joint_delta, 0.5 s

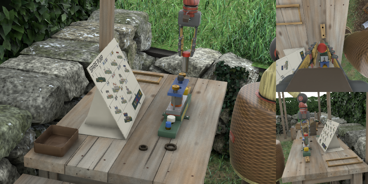R joints 40 -7 28 110 -1 49 70, 363 -282 217, 0 -1 -100, -94 33 0, 34. Torso joints 229. Base. Camera 751 1636 804, -9 -92 -38, -100 8 5

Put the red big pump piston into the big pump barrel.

R360439467524506574636466 B500500500
